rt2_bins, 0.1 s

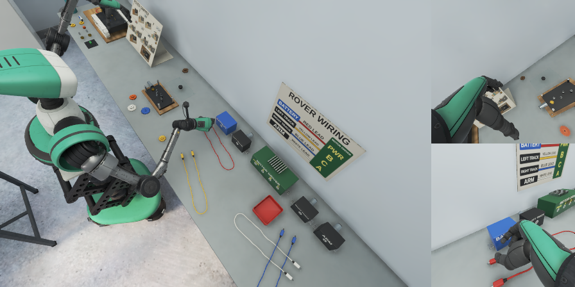R 642 -205 898, 57 44 -69, 67 -73 9, 13, tips 15 27 125, 15 66 125, 7 43 75, -10 40 66, -21 39 60. L 477 359 1234, 0 0 -100, -100 0 0, 96, tips 15 12 123, 21 -106 124, 4 -106 125, -13 -107 122, -28 -104 102. Base. Camera 195 -823 1911, 32 39 -86, 80 -60 3

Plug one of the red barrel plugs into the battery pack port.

0 126 126 125 132 131 125 220 128 128 128 128 128 128 128 128 128 128 128 128 128 128 128 128 128 128 128 128 128 0 128 128 128 128 128 128 128 128 128 128 128 128 128 128 128 128 128 128
